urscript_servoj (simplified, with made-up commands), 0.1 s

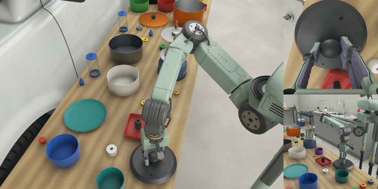R joints 11 109 -86 130 -73 81 -30, 424 301 59, 0 1 -100, 52 86 0, 42. Torso joints 614. Base. Camera 108 636 847, 52 -47 -71, -68 -74 -1
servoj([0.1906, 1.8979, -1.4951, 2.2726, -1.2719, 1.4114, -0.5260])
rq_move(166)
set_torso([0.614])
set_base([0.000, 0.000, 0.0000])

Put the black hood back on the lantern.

servoj([0.2519, 1.8766, -1.3804, 2.2630, -1.2153, 1.5129, -0.5674])
rq_move(178)
set_torso([0.615])
set_base([0.000, 0.000, 0.0001])
